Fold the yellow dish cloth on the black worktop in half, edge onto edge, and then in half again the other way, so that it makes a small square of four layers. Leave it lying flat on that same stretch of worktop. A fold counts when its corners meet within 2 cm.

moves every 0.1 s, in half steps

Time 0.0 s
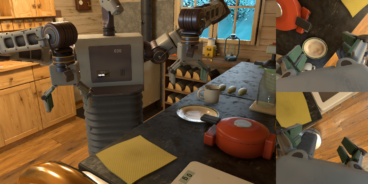C520 R444576426499600500401499488112e361533482 L548570470500600501401500488112e596507559

R498498502 L498496502
R510498501500496500500
R530498500500490500500
R552500500500484500500
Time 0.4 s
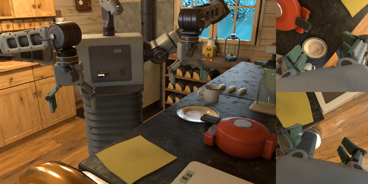C520 R448576425499600500401499483112e364533480 L548570470500600501401500488112e596507559

R570502497500482500500
R582508496498482500500e572500475
R588516496498482500500e578502477
R588524496498482498500e580508479
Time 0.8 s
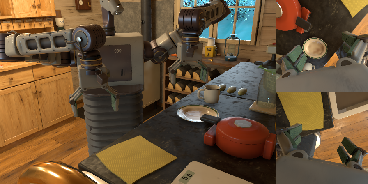C520 R467579424499600500405499470112e379533475 L548570470500600501401500488112e596507559

R587534494500480498500e581516482 L498498504
R581544494500480498500
R575554495498480498500
R562564496498480498500
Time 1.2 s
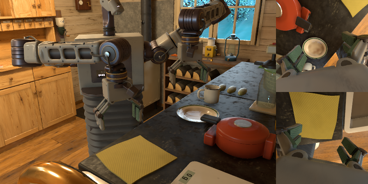C520 R485590422499600501411500455112e395538472 L548571470500600501401500488112e596507559

R554574498498480498500
R538574499498482498500e545534493
R526570500498482498500
R516558501498484498500
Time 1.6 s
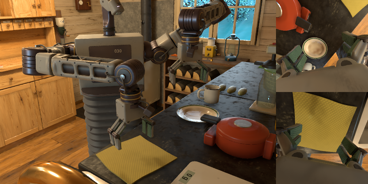C520 R494606422500600500418500443112e404545471 L548571470500600501401500488112e596507559

R508550501498486500500
R502530500498490500500
R500510502
R498498502500498498500
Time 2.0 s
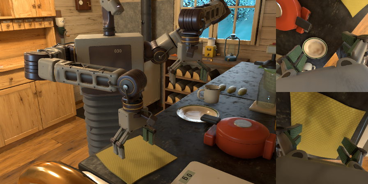C520 R495612422500600500422500438112e406549470 L548570470500600501401500488112e596507559

hold
hold
R500504502
R500516500
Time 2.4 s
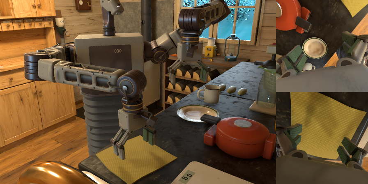C520 R495613422500600500422500438112e406550470 L548570470500600501401500488112e596507559

R500524500
R500524502
R500518502
R498512502
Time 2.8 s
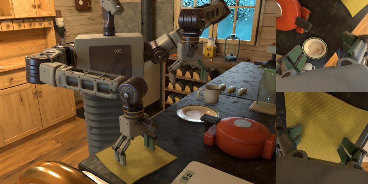C520 R495619421500600500422500438112e407553470 L548571470500600501401500488112e596507559

R496508502
R496506502
R498502502
hold
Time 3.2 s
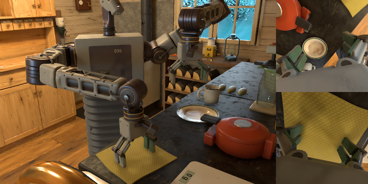C520 R495620422500600500422500438112e406553470 L548570470500600501401500488112e596507559

hold
R498500502
R498502502
R500502506500498500500
R505502520500492500500
R509502537500484500500
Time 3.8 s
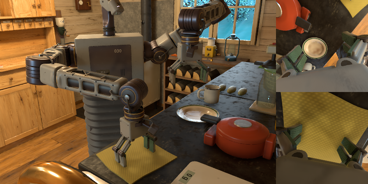C520 R496620423499600499423499436112e407553470 L548570470500600501401500488112e596507559

R515502549502478498500
R516504555502476498500
R514504553502476500500
R513502543502480500500
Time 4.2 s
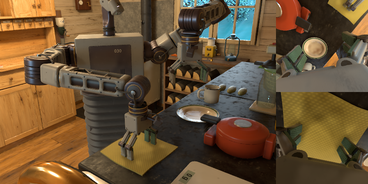C520 R499620433499600499435499424112e405553470 L548570470500600501401500488112e596507559

R506502526
R501504512502496498494
R500502504
hold
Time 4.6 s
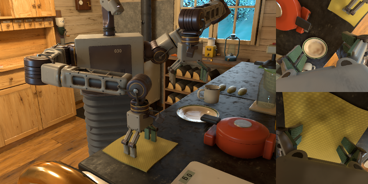C520 R500620436500600499439499421109e405553470 L548570470500600501401500488112e596507559

R498504504502500500495
R500502504
R500504504500500498494
R498502504500500498500
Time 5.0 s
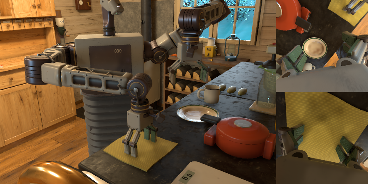C520 R500619436500600499439499421103e405553470 L548570470500600501401500488112e596507559

R496504504502500500494
R498504504
R498504504502500500495
R498502504500500500490
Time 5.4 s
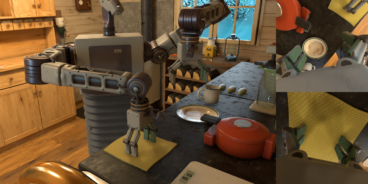C520 R500618436500600500439499421096e405553470 L548570470500600501401500488112e596507559

hold
R498506504502502498495
R496504502
R496504504502500500493
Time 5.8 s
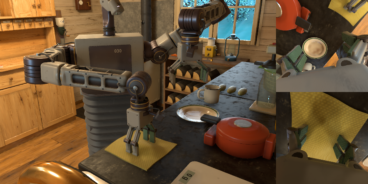C520 R500618436500600499439500421088e405553470 L548570470500600501401500488112e596507559

R498504504
R498504504502500500492
R498502504
R498504504502500500492
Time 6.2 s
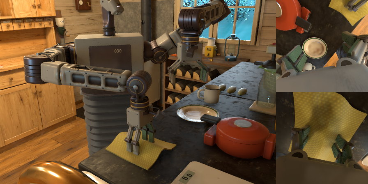C520 R500617436500600500439499421077e405552470 L548570470500600501401500488112e596507559

R498504504
hold
hold
R498504504500500498490
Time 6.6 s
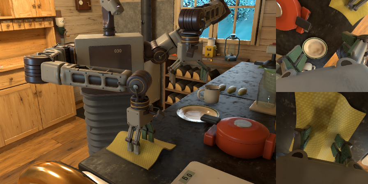C520 R500617436499600500439499421071e405552470 L548570470500600501401500488112e596507559

R498502504500500498490
R498504504502500500490
R498504504
R498504506502500500490
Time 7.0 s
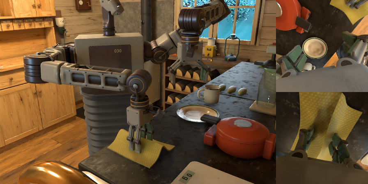C520 R500616435500600500439499421055e405552470 L548570470500600501401500488112e596507559

R498502504500500500490
R498502504500500498490
hold
hold
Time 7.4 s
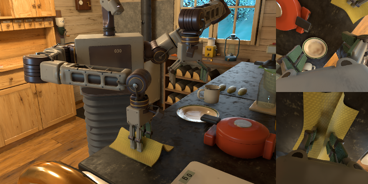C520 R500616436500600499439500421039e405552470 L548570470500600501401500488112e596507559

hold
R498504504502500500490
R498504504502500500490
R498504504500500500493
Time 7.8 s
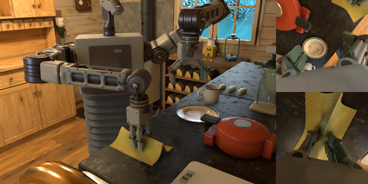C520 R500616436500600500439500421030e405552470 L548570470500600501401500488112e596507559

hold
R498502502
hold
R498504502502502500490
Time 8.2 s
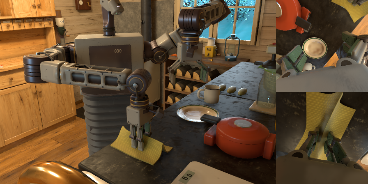C520 R500616436500600499439499420025e405552470 L548570470500600501401500488112e596507559

R498504502502502500490
R500502504500500500491
R500502504500500500492
hold
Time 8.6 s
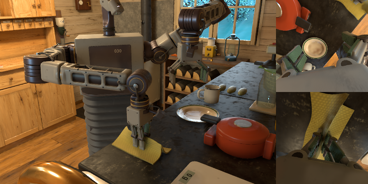C520 R500616436499600500439499421008e405552470 L548570470500600501401500488112e596507559

R498502504
R498504504
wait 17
R498502504
hold
hold
R498504504
hold
hold
hold
hold
hold
hold
hold
hold
hold
R500502504
hold
R498504504
hold
hold
hold
hold
hold
hold
hold
hold
hold
hold
R498502504
hold
hold
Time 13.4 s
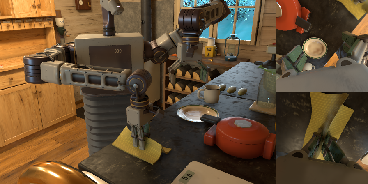C520 R500616436500600500439500421008e405552470 L548570470500600501401500488112e596507559

R498490504
R500474504
R500454502502500498500
R498440502504500496500
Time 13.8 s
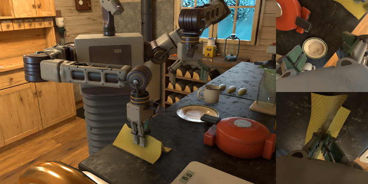C520 R500611436500600501439501421008e405550470 L548571470500600501401500488112e596507559

R496438502509500491500
R494446500513500489500
R494468500511500493500
hold
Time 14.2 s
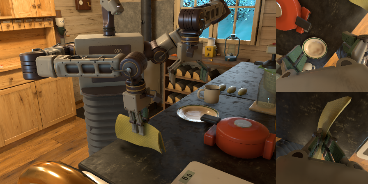C520 R500600435506600508439510421008e403549470 L548570470500600501401500488112e596507559

hold
hold
hold
R498496502
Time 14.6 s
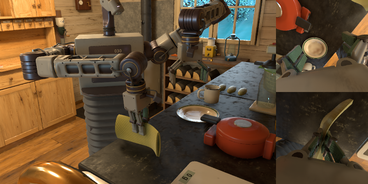C520 R500601436506599508439510421008e403549470 L548571470500600501401500488112e596507559

Re506498500
hold
hold
hold
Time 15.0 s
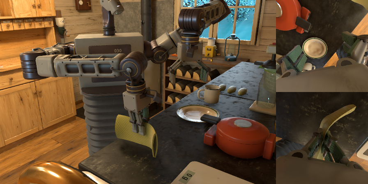C520 R500601435506599508439510421008e403548470 L548570470500600501401500488112e596506559

hold
hold
R494492498513500489500
R491492491523500480500
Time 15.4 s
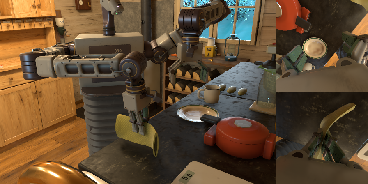C520 R500600435509599512440515422008e402550470 L548570470500600501401500488112e596506559

R481508481528500476500
R476526474530500476500
R472536470528500478500
R472538468523500482500
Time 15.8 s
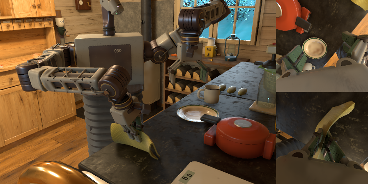C520 R495605430525591533444541428008e399560470 L548570470500600501401500488112e596506559

R474536470519500485500
R476530474513500489500e512520501
R477518478
R481506481500500498520
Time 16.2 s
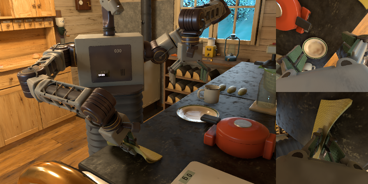C520 R490613423532585542448553433008e399565470 L548571470500600501401500488112e596507559

R489500489
R492498495
R489494491
R481490481
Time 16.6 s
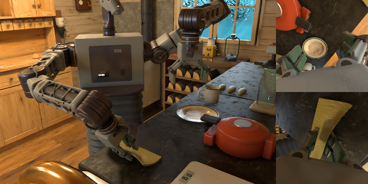C520 R488613420532585542449553433028e400565470 L548570470500600501401500488112e596507559

R474482472496500504500
R472472470492500505500
R474458472487500509500
R478448476483504515510
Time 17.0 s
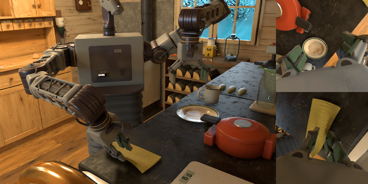C520 R483607413529588537446547430028e401560470 L548571470500600501401500488112e596507559

R487458489487516515500
R494474502495528512518
R500482506499534510500
R503484508499534510511e490482501
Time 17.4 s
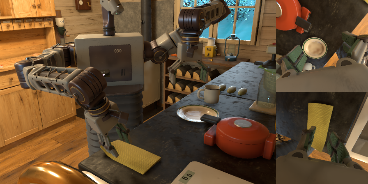C520 R482601412525593527430537439047e398556470 L548570470500600501401500488112e596507559

R507490513499534510500
R509494517499536510511
R507498517499536510500
R507502515499534510511
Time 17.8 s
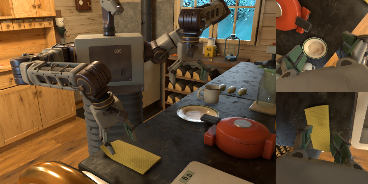C520 R484600415524595519413530460066e394553470 L548570470500600501401500488112e596507559

R507506515499534510500
R505508514499534510512
R505508512497534510500
R507508513499536510512
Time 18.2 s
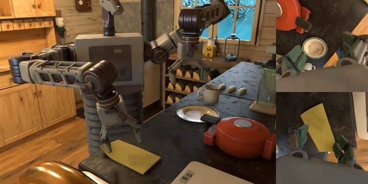C520 R486602417520597512404522484086e392552470 L548570470500600501401500488112e596507559

R507508513499536510500e512488499
R505508514499534510512
R505508514499534510500
R505510512499534510510
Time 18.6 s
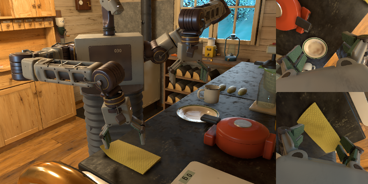C520 R488605420515599507402514511105e393549470 L548570470500600501401500488112e596507559

R505510510499534510500
R505508510497534510500
R503508512497532510500
R503506510499532510500
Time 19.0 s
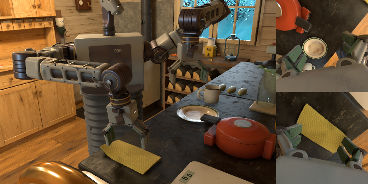C520 R489607422509600502407507536112e396548470 L548571470500600501401500488112e596507559

R501506508499530510500e524488502
R501504508499528508500e520492501
R501504508499526508500e520498501 L498496502
R500502506499524508500
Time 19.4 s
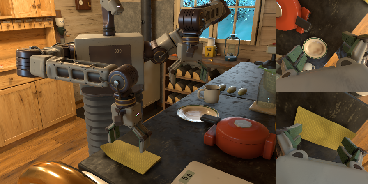C520 R490609423502600500417501556112e400546470 L548570470500600501401500488112e596507559

R500500504500514504500
R498496502
hold
R496496502500500500500
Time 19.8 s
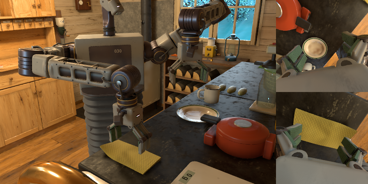C520 R490609423500600500421500561112e401546471 L548570470500600501401500488112e596507559

R498498502500500500486
R502508500500502500500
R502516496
R502518496498502500500
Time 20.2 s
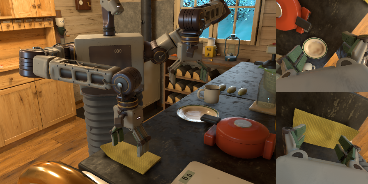C520 R491611423500600501421500562098e402547470 L548570470500600501401500488112e596507559

R500516498
R500514502
R498510502
R498506502
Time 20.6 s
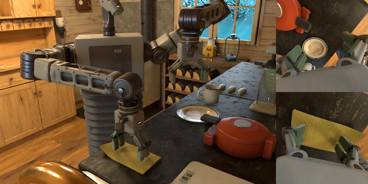C520 R491615422500600500422500562098e402549470 L548570470500600501401500488112e596507559

R498504502
R498504502
R496502504
R487502511
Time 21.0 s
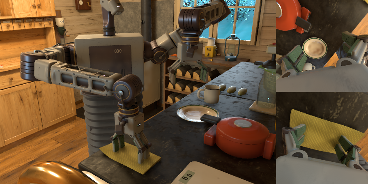C520 R491617422500600500422500562098e402550470 L548570470500600501401500488112e596507559

R475502520
R462504527
R456504533502498500500
R460502531502498500500
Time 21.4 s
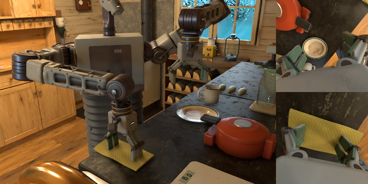C520 R484617427500600500421500562098e393549470 L548570470500600501401500488112e596507559

R466502528
R479502519
hold
hold
